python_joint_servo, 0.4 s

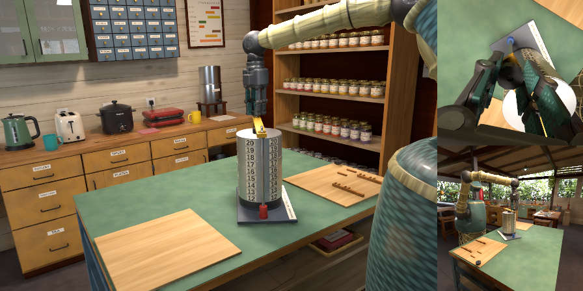R joints 146 6 32 75 -21 -78 103, 806 -30 325, 0 1 -100, -96 -29 0, 29. Torso joints 536. Camera -212 561 529, 88 -38 -27, -41 -91 -6
arm.servo_j([2.555, 0.099, 0.553, 1.312, -0.372, -1.363, 1.792])
arm.gripper.move(0.029)
torso.move(0.536)

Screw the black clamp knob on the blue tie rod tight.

arm.servo_j([2.607, -0.001, 0.394, 1.312, -0.204, -1.329, 2.341])
arm.gripper.move(0.041)
